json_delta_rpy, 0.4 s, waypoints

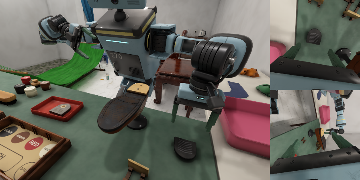R 354 -34 279, -14 86 -49, -9 48 87, 110. L 464 509 125, -2 -1 -100, 17 -99 0, 93. Base. Camera 825 503 400, -77 -43 -47, -50 86 3

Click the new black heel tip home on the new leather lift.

{"right": {"position": {"x": 0.2, "y": 0.2, "z": -0.1}}, "left": {"position": {"x": 1.7, "y": 11.7, "z": -67.7}, "rotation": {"roll": 0.4, "pitch": -0.3, "yaw": 0.5}}}
